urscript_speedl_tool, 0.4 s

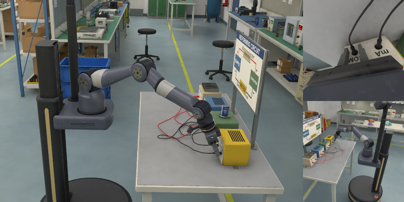R 324 800 1420, 39 92 0, -1 1 100, 30. Base. Camera 853, 1 37 93, 100 -3 0

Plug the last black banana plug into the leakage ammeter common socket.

speedl(in_tool([0.013, -0.001, -0.146, 0.00, 0.01, 0.00]), a=5)
rq_move(61)
set_base([0.000, 0.000, 0.000])
